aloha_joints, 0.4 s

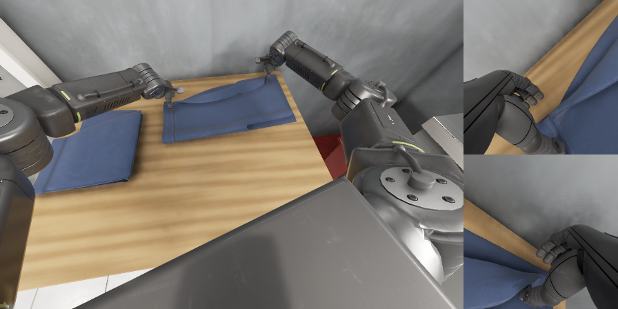R joints 63 50 -58 64 45 -56 40, 671 -448 27, 8 -4 -100, 92 -39 9, 45, tips 13 11 105, 18 69 106, 3 68 105, -10 69 102, -23 71 92. L joints 92 5 -114 61 66 -41 60, 678 -32 26, 8 -3 -100, -96 26 -9, 61, tips 13 -2 105, 18 -76 105, 3 -76 105, -10 -76 102, -23 -76 91. Torso joints 627. Base. Camera 117 -30 481, 47 -21 -86, -41 -91 0
[1.609, 0.094, -1.995, 1.058, 1.155, -0.713, 1.050, 0.75, 0.013, -0.002, 0.105, 0.018, -0.076, 0.105, 0.003, -0.076, 0.105, -0.010, -0.076, 0.102, -0.023, -0.076, 0.091, 1.093, 0.879, -1.020, 1.117, 0.785, -0.979, 0.691, 0.55, 0.013, 0.011, 0.105, 0.018, 0.069, 0.106, 0.003, 0.068, 0.105, -0.010, 0.069, 0.102, -0.023, 0.071, 0.092, 0.627, 0.000, 0.000, 0.000]

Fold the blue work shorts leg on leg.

[1.609, 0.094, -1.995, 1.058, 1.155, -0.713, 1.050, 0.75, 0.013, -0.003, 0.105, 0.018, -0.076, 0.106, 0.003, -0.075, 0.106, -0.010, -0.076, 0.102, -0.024, -0.077, 0.090, 1.129, 0.830, -1.018, 1.019, 0.798, -0.964, 0.633, 0.48, 0.013, 0.015, 0.104, 0.018, 0.066, 0.105, 0.003, 0.066, 0.105, -0.010, 0.064, 0.102, -0.023, 0.066, 0.092, 0.627, 0.000, 0.000, 0.000]
